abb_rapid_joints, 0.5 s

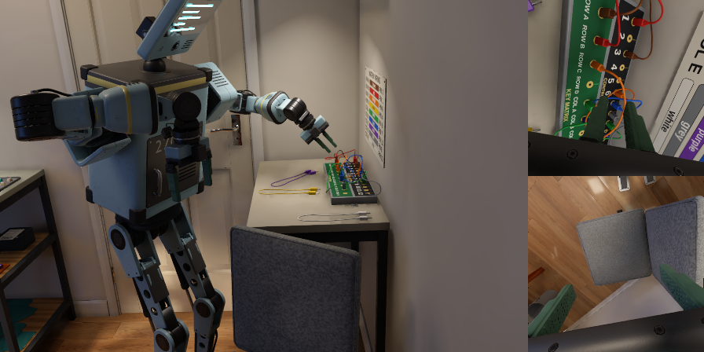R joints 131 58 -110 122 -75 86 -119, 377 -264 247, 0 0 -100, 1 100 0, 110. L joints -36 68 42 124 42 -64 -36, 381 560 138, 58 30 -75, 66 37 66, 22. Torso joints 499. Base. Camera 1125 -1091 637, -51 80 -32, 85 52 -6
T_ROB_R: MoveAbsJ [130.9,57.8,-110.3,122.0,-75.0,85.9,-118.6], vmax, fine, tool0;
T_ROB_R: g_MoveTo 110.0;
T_ROB_L: MoveAbsJ [-35.6,68.4,41.9,124.3,42.0,-64.1,-35.5], vmax, fine, tool0;
T_ROB_L: g_MoveTo 21.7;
Set_torso [498.7];
Set_base [0.0,0.0,0.0];

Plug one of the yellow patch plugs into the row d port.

T_ROB_R: MoveAbsJ [131.2,57.9,-110.1,122.0,-74.9,86.0,-118.5], vmax, fine, tool0;
T_ROB_L: MoveAbsJ [-47.0,75.4,40.6,138.1,31.0,-67.9,-57.8], vmax, fine, tool0;
Set_torso [497.8];
